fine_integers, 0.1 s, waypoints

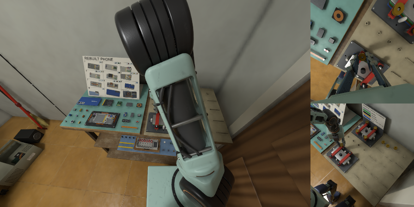R 448 114 70, 0 0 -100, 70 -71 0, 26. Base. Head 0 49. Camera -2 135 638, 66 0 -75, 0 -100 0
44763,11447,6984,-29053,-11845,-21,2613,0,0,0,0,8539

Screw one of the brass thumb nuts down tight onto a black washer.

44755,11458,7014,-28942,-12152,1,1970,41,-77,9,0,8505
